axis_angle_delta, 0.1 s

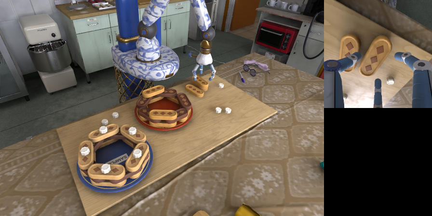R 346 191 76, 0 0 -100, 11 99 0, 85, tips 0 -51 147, 44 25 147, -44 25 146. Base. Camera 1100 -638 706, -64 45 -62, 58 81 -1

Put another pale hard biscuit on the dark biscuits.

position: 0.0 0.0 -1.6; rotation: 0.00 -0.10 -0.99 0.4; gripper: 8.6; index: 0.0 0.0 0.0; middle: 0.0 0.0 0.0
base: 0.0 0.0 0.0
